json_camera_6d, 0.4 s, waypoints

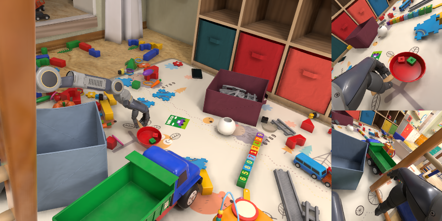R -547 120 770, 5 79 62, 99 3 -12, 96, tips 15 -12 123, 21 106 124, 4 106 125, -13 107 122, -28 104 102. L -117 68 1400, -2 88 48, -93 16 -34, 13, tips 14 -30 125, 22 -61 126, 4 -56 124, -12 -51 118, -28 -75 109. Camera 907, 7 -84 -54
{"right": {"position": [-0.547, 0.120, 0.770], "rotation": [0.116, -0.618, 0.777, 0.992, 0.034, -0.121], "gripper": 0.096, "thumb": [0.015, -0.012, 0.123], "index": [0.021, 0.106, 0.124], "middle": [0.004, 0.106, 0.125], "ring": [-0.013, 0.107, 0.122], "little": [-0.028, 0.104, 0.102]}, "left": {"position": [-0.117, 0.068, 1.400], "rotation": [0.375, 0.452, -0.810, -0.927, 0.160, -0.340], "gripper": 0.013, "thumb": [0.014, -0.030, 0.125], "index": [0.022, -0.061, 0.126], "middle": [0.004, -0.056, 0.124], "ring": [-0.012, -0.051, 0.118], "little": [-0.028, -0.075, 0.109]}}

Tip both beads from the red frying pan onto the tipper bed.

{"right": {"position": [-0.547, 0.120, 0.770], "rotation": [0.115, -0.619, 0.777, 0.992, 0.032, -0.122], "gripper": 0.096, "thumb": [0.015, -0.012, 0.123], "index": [0.021, 0.106, 0.124], "middle": [0.004, 0.106, 0.125], "ring": [-0.013, 0.107, 0.122], "little": [-0.028, 0.104, 0.102]}, "left": {"position": [-0.112, 0.045, 1.385], "rotation": [0.348, 0.453, -0.821, -0.937, 0.146, -0.317], "gripper": 0.000, "thumb": [0.007, -0.061, 0.112], "index": [0.021, -0.053, 0.123], "middle": [0.004, -0.050, 0.120], "ring": [-0.011, -0.041, 0.113], "little": [-0.027, -0.076, 0.109]}}
